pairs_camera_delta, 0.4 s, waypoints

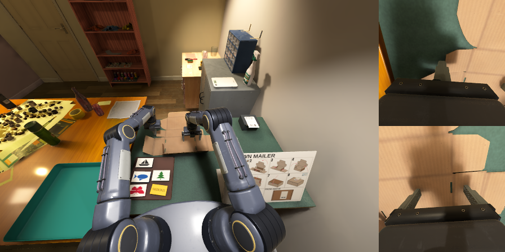R 17 97 943, 0 67 74, 100 -6 6, 110. L -260 54 964, -1 67 74, 100 -5 6, 0. Base. Head -6 48. Camera 781, 0 -67 -74

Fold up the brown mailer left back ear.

R: position x=+0 y=+4 z=+4 rotation rx=+0.1 ry=+0.8 rz=-0.4 grip=+1 | L: position x=+26 y=-23 z=-23 rotation rx=+0.0 ry=+0.6 rz=-0.4 | base forward=+0 left=+0 turn_left=+0.0 | head pan=+0.2 tilt=+0.0
